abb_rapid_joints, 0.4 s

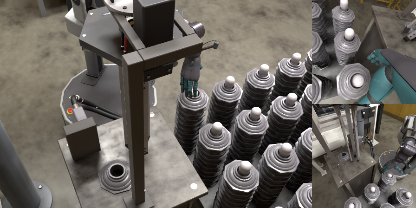R joints -71 96 91 -12 -82 71, 270 586 81, -35 14 -93, 93 7 -35, 93, tips 15 -22 117, 21 116 110, 4 119 114, -13 119 111, -29 114 88. Torso joints 535. Camera 1312 750 1161, -61 -20 -77, -34 94 2
MoveAbsJ [-70.5,95.9,90.6,-12.4,-82.3,71.2], vmax, fine, tool0;
g_MoveTo 93.1;
Set_thumb [15.0,-21.8,117.1];
Set_index [21.3,116.0,110.3];
Set_middle [3.8,118.7,114.5];
Set_ring [-12.6,119.4,110.8];
Set_little [-28.9,114.2,88.3];
Set_torso [535.3];

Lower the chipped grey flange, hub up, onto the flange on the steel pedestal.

MoveAbsJ [-68.9,93.2,91.4,-8.9,-79.0,70.0], vmax, fine, tool0;
Set_thumb [15.1,-24.2,115.3];
Set_index [21.3,118.0,110.3];
Set_middle [3.8,119.7,114.5];
Set_ring [-12.6,120.0,110.9];
Set_little [-29.1,115.1,88.3];
